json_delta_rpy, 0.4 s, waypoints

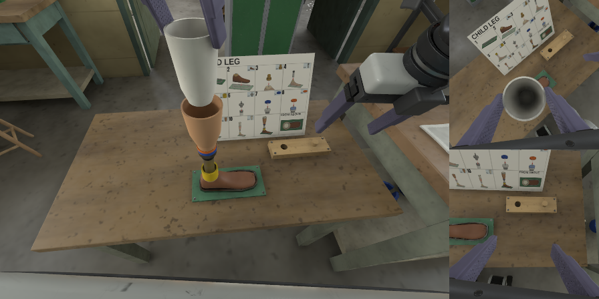R 426 -240 299, 31 0 -95, 0 -100 0, 100. L 429 61 474, 33 -16 -93, -43 -90 0, 74. Base. Head 2 53. Camera 145 3 576, 61 2 -79, 4 -100 0

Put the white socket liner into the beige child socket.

{"right": {"position": {"x": -0.1, "y": -0.1, "z": 0.0}}, "left": {"position": {"x": 0.4, "y": -0.7, "z": -58.6}, "rotation": {"roll": 0.0, "pitch": -0.2, "yaw": 0.1}, "grip": 0.54}, "head": {"pan": 0.0, "tilt": -0.1}}
